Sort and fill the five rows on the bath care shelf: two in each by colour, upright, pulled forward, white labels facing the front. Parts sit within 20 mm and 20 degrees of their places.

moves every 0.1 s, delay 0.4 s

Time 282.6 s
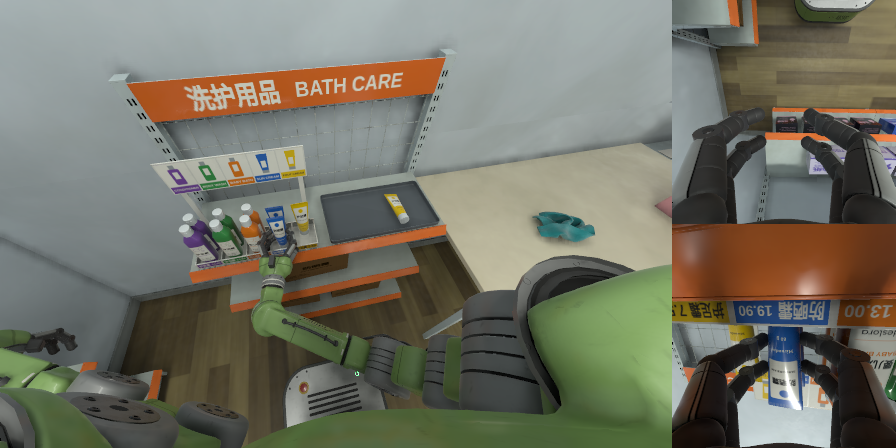C555 R456651347495504600400501495031t518477646i518524646m482526646r482474646e531643258 L343648259500600500521500402042t519529646i518471647m482471646r482529647e415605239

Rt500499500i500500501m500499500r500500501
R501501500i500501500m500501500r500499500
Rt500498500i500501500m500502500r500499500
Rt500498500i500502500m500502500r500498500
Rt500497500i500503500m500502500r500497500
R501499499t500494500i500506500m500505500r500494500
Rm500504500r500496500
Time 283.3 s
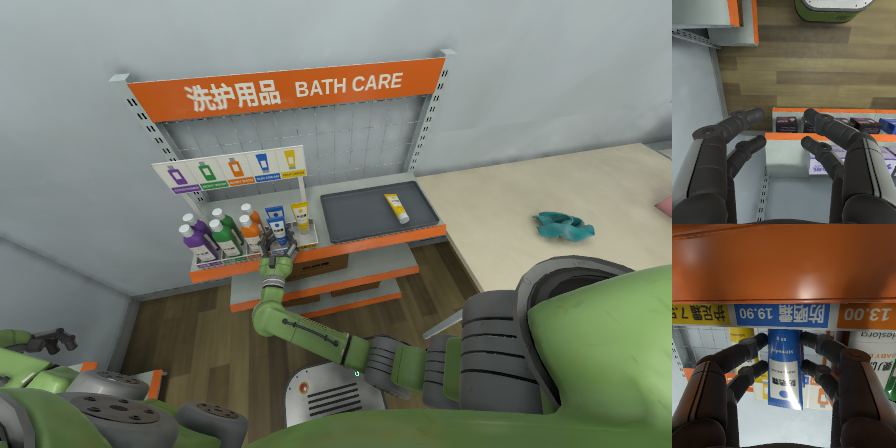C555 R456651347495504600400501495033t518476646i518525647m482527646r482473647e531643258 L342648259500600500521500402042t519529646i518471647m482471646r482529647e415605240

R502498492m500502500r500499500
R502498481
R506498476498500499500t500499500
R513497480495500499500
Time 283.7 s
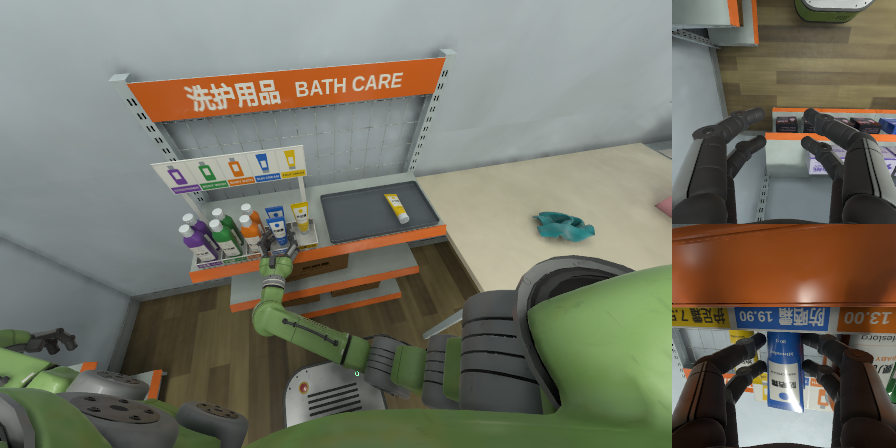C555 R456652347495504600400501495040t518472646i518528647m482530646r482469647e531643258 L343648259500600500521500402042t519529646i518471647m482471646r482529647e415605239

R522496489491501499500
R532495497486502498500
R539495505482502497500
R541495509481502497500
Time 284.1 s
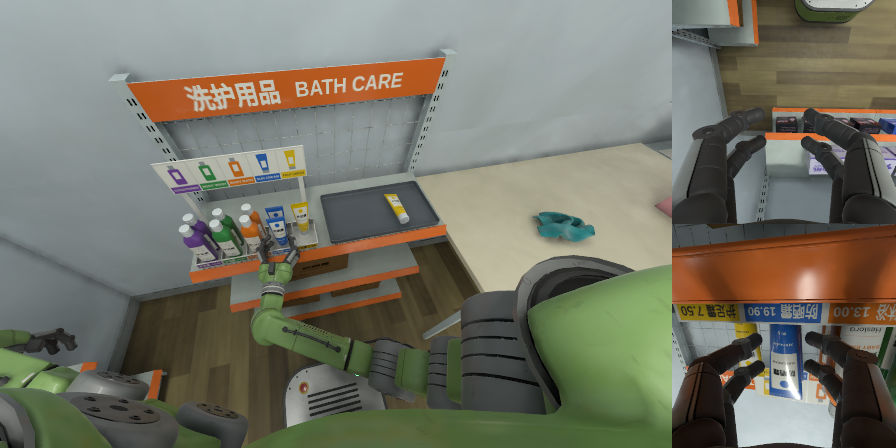C555 R457651341495505600400501495047t518468646i518532647m482532646r482468647e534643256 L343648259500600500521500402042t519529646i518471647m482471646r482529647e415605239

R541495512481502497500
R541496515481501497500
R540495517481501498500
R540496519481501498500
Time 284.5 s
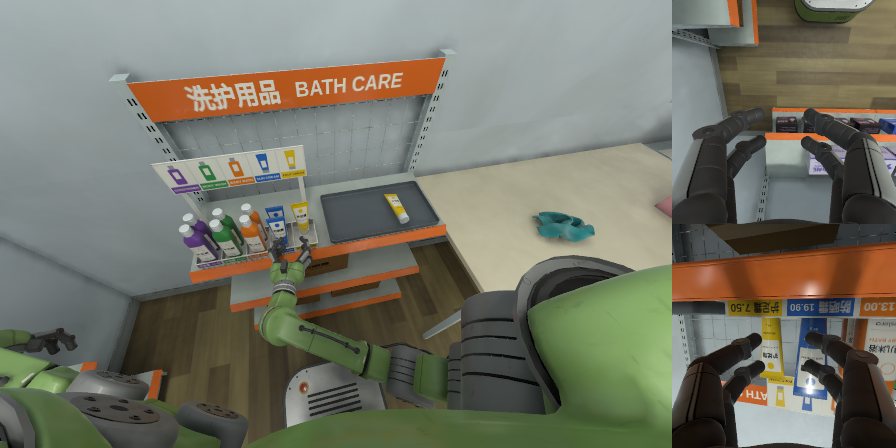C555 R469650339497524597400504496048t518468646i518532647m482532646r482468647e543643253 L343648259500600500521500402042t519529646i518471647m482471646r482529647e415605240

R540496521481501497500
R541497524480501497500
R541497525480501497500
R541498526481501497500
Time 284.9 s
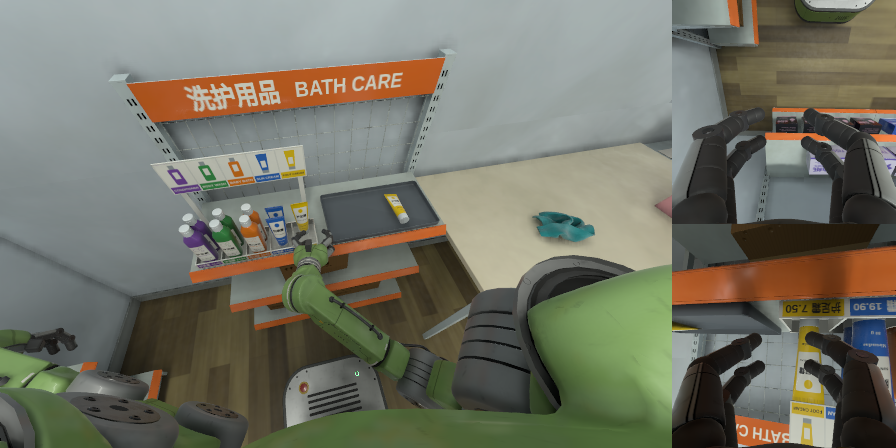C555 R486649345500550586400506496048t518468646i518532647m482532646r482468647e548641251 L342648259500600500521500402042t519529646i518471647m482471646r482529647e414605240

R542497527481500498500
R543497527481500498500
R543496526480499498500
R544496526480499499500
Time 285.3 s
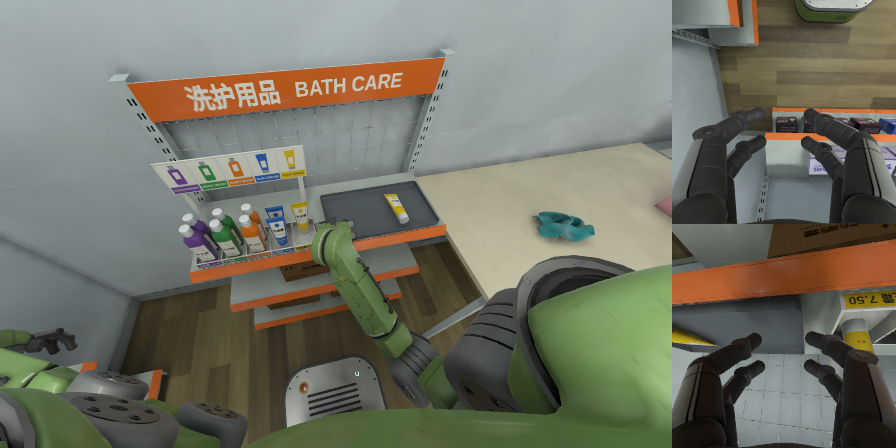C555 R502649355503573569401509495048t518468646i518532647m482532646r482468647e543637257 L342648259500600501521501402042t519529646i518471647m482471646r482529647e414605240

R544496526481499499500
R544496526481499499500
R544495525481498500500
R545495524481498500500
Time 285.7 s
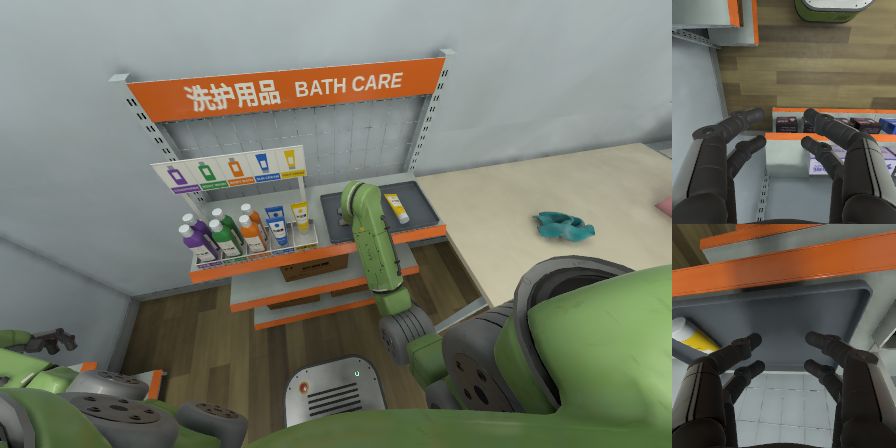C555 R520649366505589545401510491048t518468646i518532647m482532646r482468647e539630274 L342648259500600501521500402042t519529646i518471647m482471646r482529647e414605239

R545497523481497500500
R544498522481497500500
R538500518484498501500
R529504513488499501500
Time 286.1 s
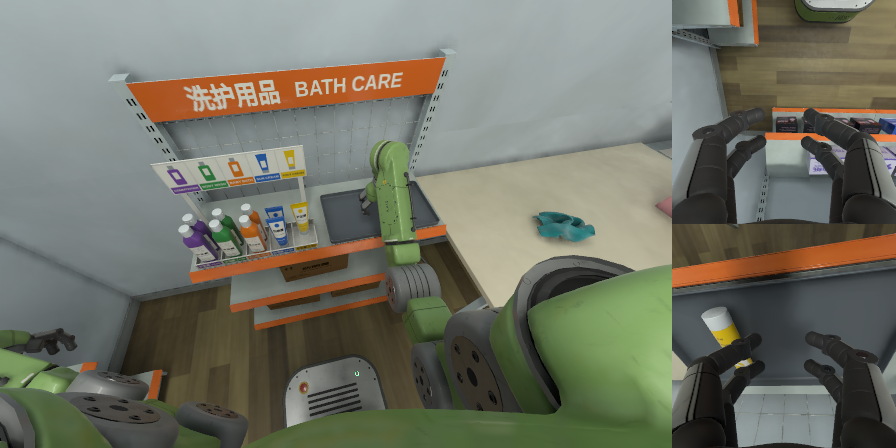C555 R538647377504598518401507487048t518468646i518532647m482532646r482468647e543616295 L342648258500600500521500402042t519529646i518471647m482471646r482529647e414605239

R517505507493499500500
R507503502
hold
R500500498
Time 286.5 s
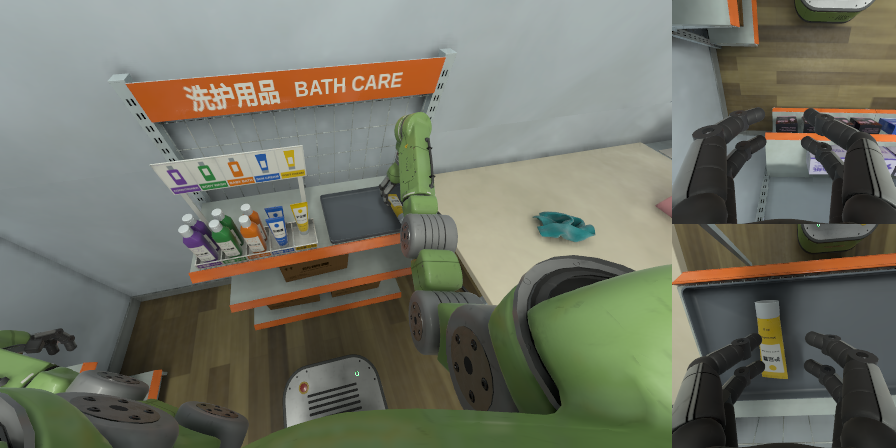C555 R556646385503600491402501482048t518468646i518532647m482532646r482468647e550598315 L342648258500600500521500402042t519529646i518471647m482471646r482529647e414605239

hold
hold
R499508499
R499516499
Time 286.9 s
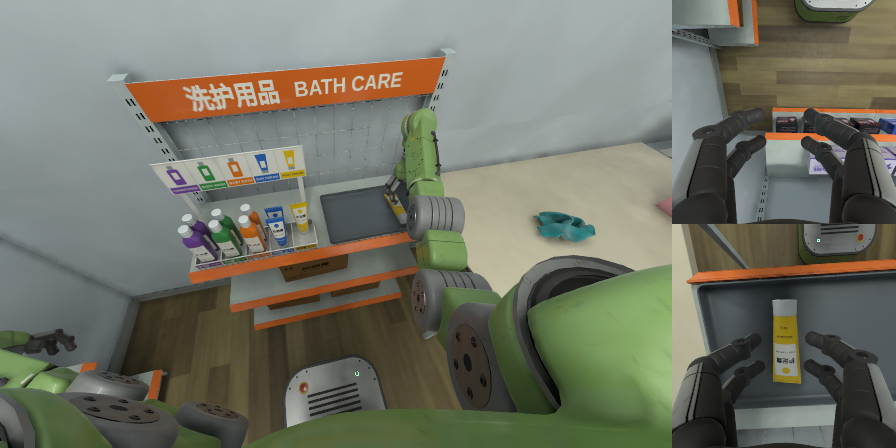C555 R560648387503599485402500481048t518468646i518532647m482532646r482468647e553594320 L342648258500600500521500402042t519529646i518471647m482471646r482529647e414605239

R499524499
R500527499
R500524498
R500517499
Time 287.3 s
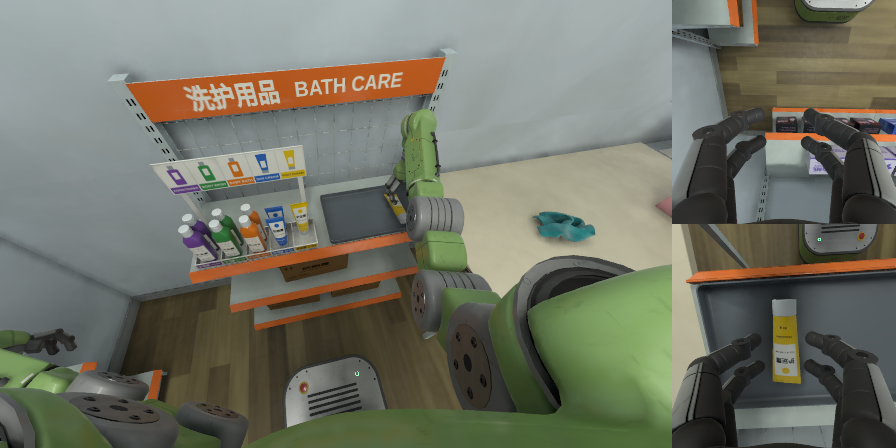C555 R560649387503599485402500481048t518468646i518532647m482532646r482468647e552595320 L342648258500600500521500402042t519529646i518471647m482471646r482529647e414605239

R500508499
R501502499
hold
Rt500502500i500497500m500498500r500503500
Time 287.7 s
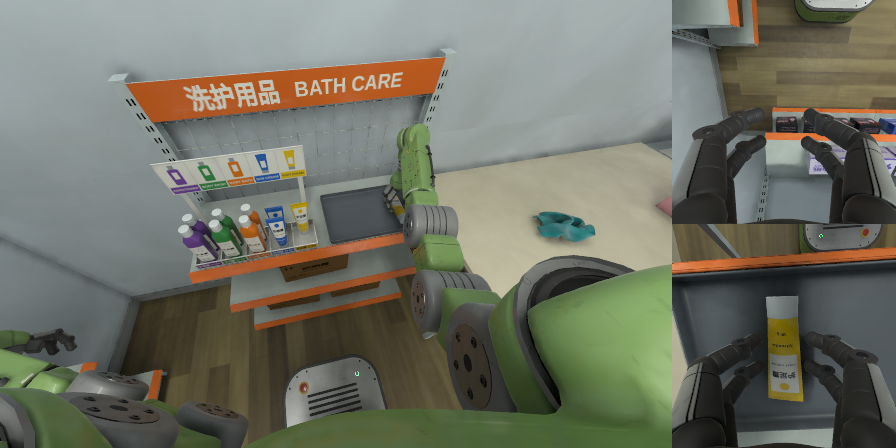C555 R559658387503599485402500481048t518468646i518532647m482532646r482468647e552601320 L342648258500600500521500402042t519529646i518471647m482471646r482529647e414605239

Rt500505500i500495500m500496500r500505500
Rm500496500r500505500
Rt500505500i500495500m500496500r500505500
Rt500505500i500495500m500501500r500499500
Rt500505500i500495500m500501500r500499500
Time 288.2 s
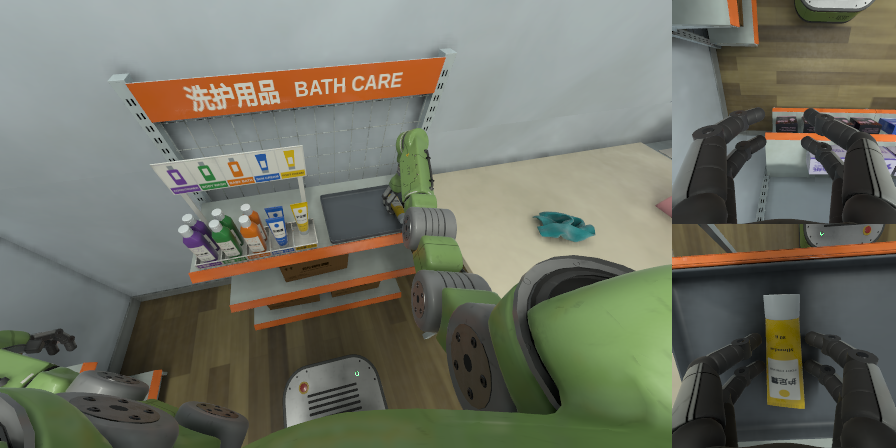C555 R559662387503599485402500481047t518468646i518532647m482532646r482469647e552602319 L342648258500600500521500402042t519529646i518471647m482471646r482529647e414605239

Rt500501500i500498500m500498500r500503500
Rt500504499i500493498m500492499r500508498
Rt500507497i500488496m500487497r500513496
Rt500509497i500486496m500486497r500514496
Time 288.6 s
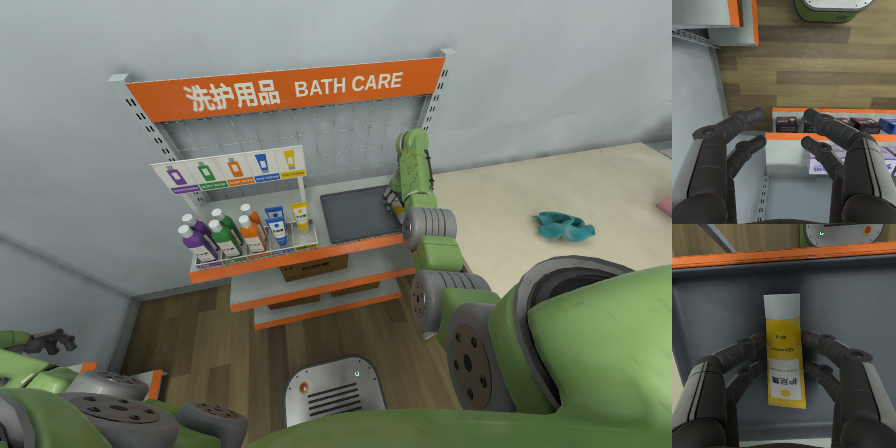C555 R559662387503599485402500481037t518474646i518527647m482529646r482472647e552602319 L342648258500600500521500402042t519529646i518471647m482471646r482529647e414605239

R500498499
R500491499m500488497
R501484499
R501478499
R501475498
R500477499
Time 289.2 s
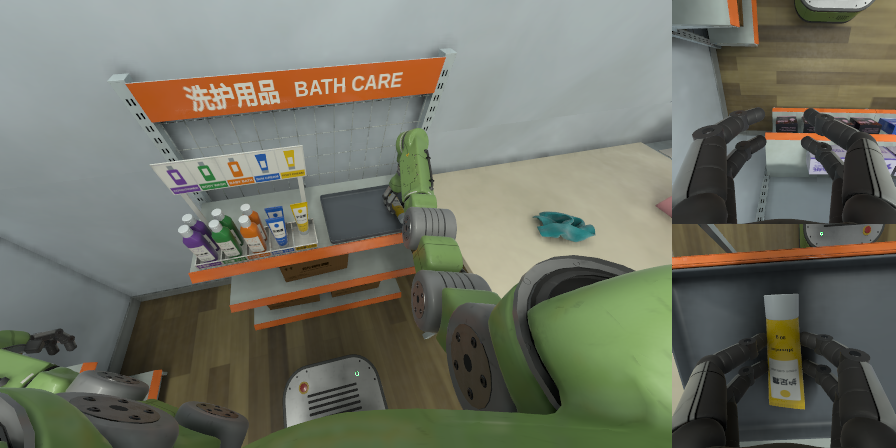C555 R559661387503599485402500481031t518476646i518523646m482527646r482474646e552602319 L342648258500600500521500402042t519529646i518471647m482471646r482529647e414605239

R500483499
R500490499
hold
hold
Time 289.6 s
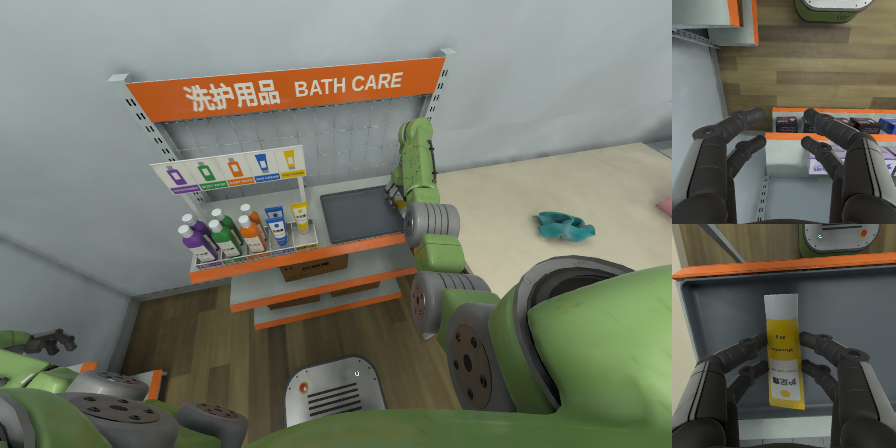C555 R559652387503599485402500481031t518476646i518523646m482526646r482474646e552598319 L342648258500600500521500402042t519529646i518471647m482471646r482529647e414605239

hold
R495495496504500500500e497503492 Le500501501
R487491493508501500500
R478491489513502499500
R472495486517503499500
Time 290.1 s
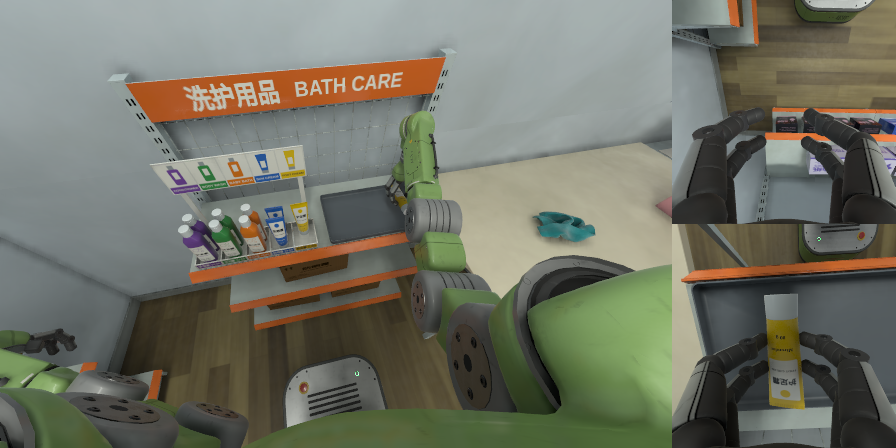C555 R559649387503599485402500481031t518476646i518523646m482526646r482474646e552596320 L342648258500600500521500402042t519529646i518471647m482471646r482529647e414605239

R468497485519503500500
R468498485519503500500
R468498485519503500500
R468499485519503500500
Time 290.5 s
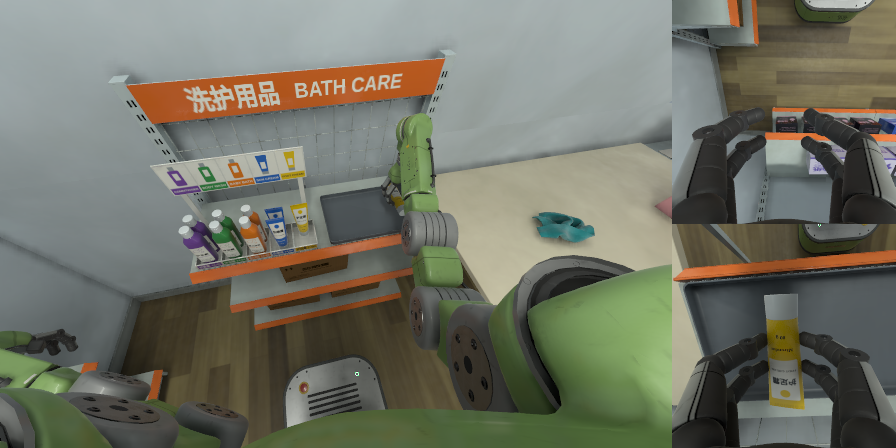C555 R554647385503600496401503483031t518476646i518523646m482526646r482474646e549602312 L342649258500600500521500402042t519529646i518471647m482471646r482529647e414606238

R467498484519502501500
R467498483519502501500
R467497483519502502500
R468497483519502502500
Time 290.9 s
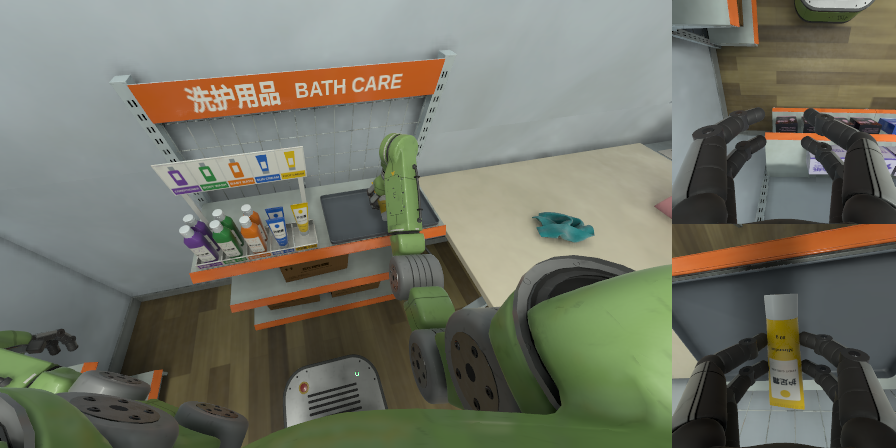C555 R540647380505597524401507489031t518476646i518523646m482526646r482474646e544618295 L342649258500600500521500402042t519529646i518471647m482471646r482529647e414606239

R468497483520501502500
R468497482520500502500
R467496482520500503500
R467496482520500503500
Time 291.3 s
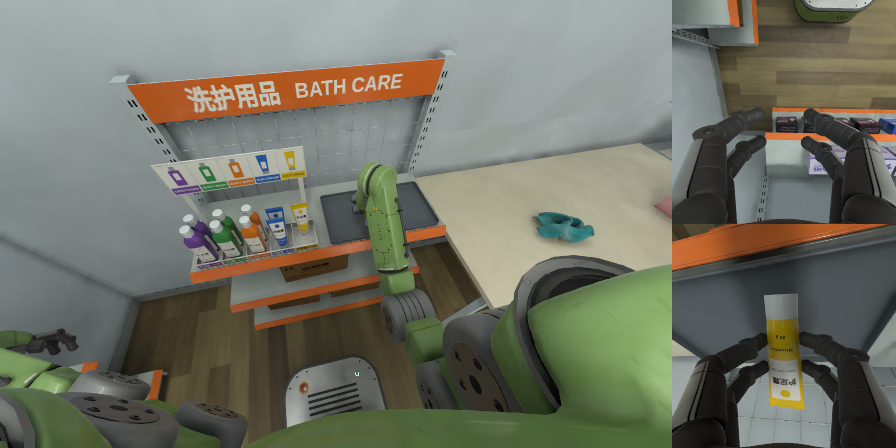C555 R528646375505588547401509494031t518476646i518523646m482526646r482474646e540630278 L342649258500600500521500402042t519529646i518471647m482471646r482529647e414606239

R468496482520500503500
R468497482519499503500
R467497483519498503500
R466497483520498503500
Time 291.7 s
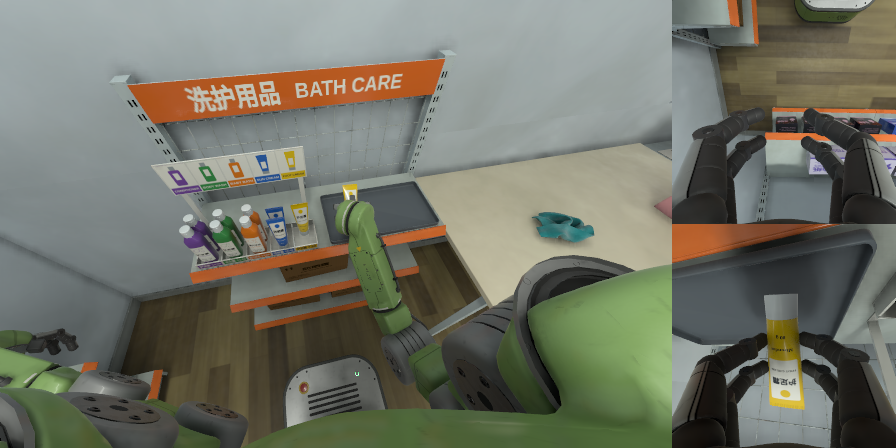C555 R512644368503569573400507498031t518476646i518523646m482526646r482474646e542638262 L342649258500600500521500402042t519529646i518471647m482471646r482529647e414606239

R466498483520498503500
R466500484519498503500
R466502485519498504500
R469505486518498503500
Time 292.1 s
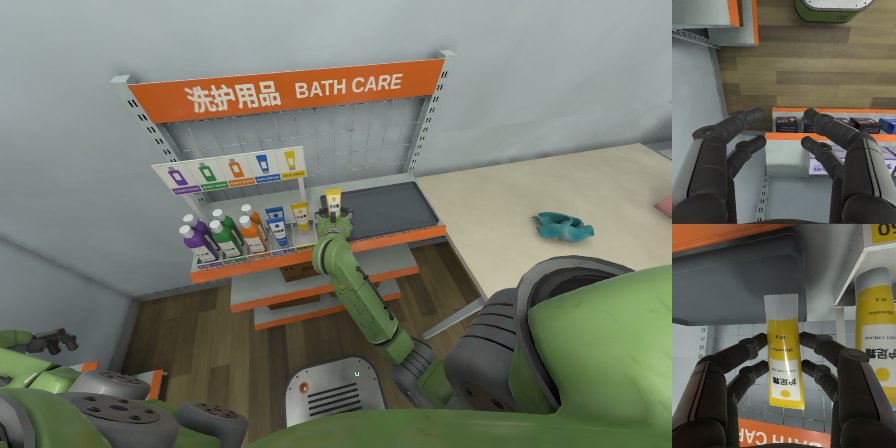C555 R498642361500546589400504499031t518476646i518523646m482526646r482474646e546641253 L342649259500600500521500402042t519529646i518471647m482471646r482529647e414606239

R477511490513498502500
R486517494508498502500
R495523497504499501500
R500524498
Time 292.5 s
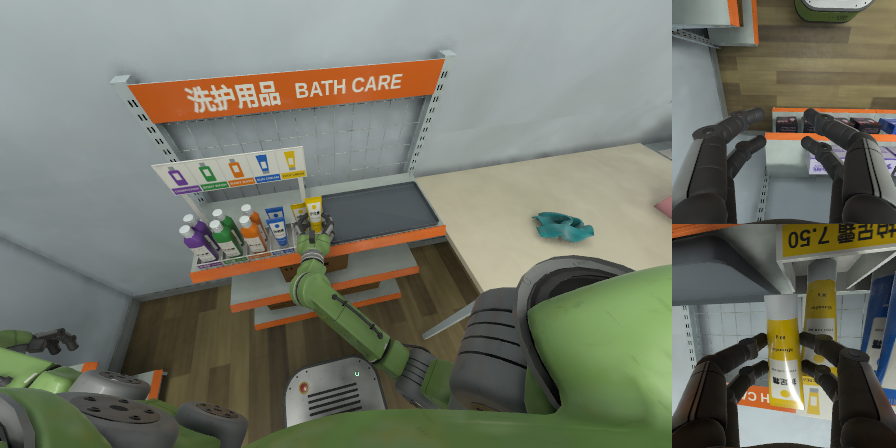C555 R483641354497519598400500497031t518476646i518523646m482526646r482474646e548644251 L342649259500600500521500402042t519529646i518471647m482471646r482529647e414606239

R501515499
hold
hold
R502501500
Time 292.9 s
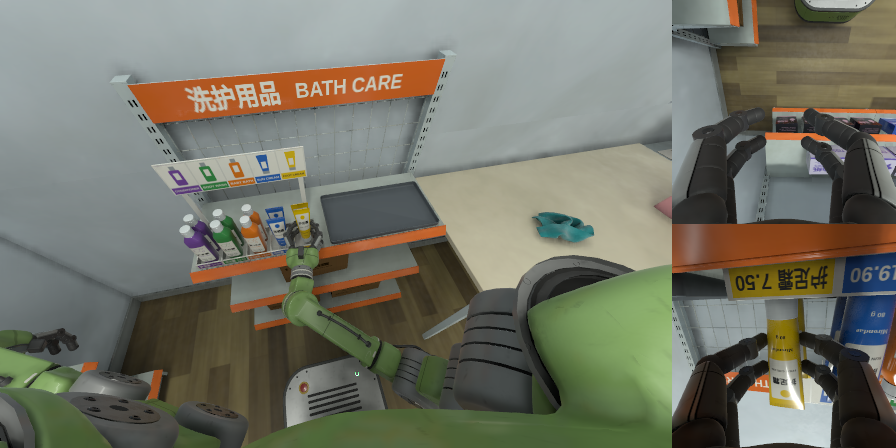C555 R475648352495505600400499495031t518476646i518523646m482526646r482474646e547645252 L342649259500600500521500402042t519529646i518471647m482471646r482529647e415606239

Rt500506498i500492497m500492498r500509498
Rt500502499i500497499m500497499r500503499
R501502499t500499500i500501500m500501500r500499500
Rt500499500i500501500m500501500r500499500
Rt500498500i500502500m500502500r500499500
